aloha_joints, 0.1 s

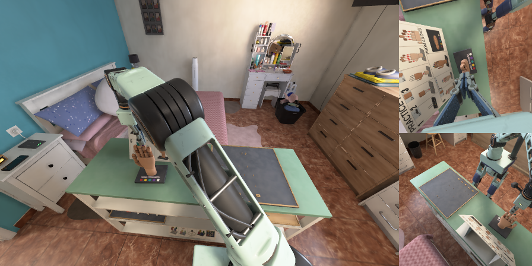R joints -55 41 -14 62 9 79 128, 443 445 1107, 0 0 -100, -100 -6 0, 1. Torso joints 397. Base. Camera 5 142 1543, 76 6 -65, 8 -100 0
[-0.955, 0.710, -0.248, 1.078, 0.164, 1.373, 2.239, 0.00, 0.397, 0.000, 0.000, 0.000]

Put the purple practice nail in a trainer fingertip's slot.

[-0.956, 0.713, -0.247, 1.102, 0.165, 1.344, 2.236, 0.00, 0.397, 0.000, 0.000, 0.000]
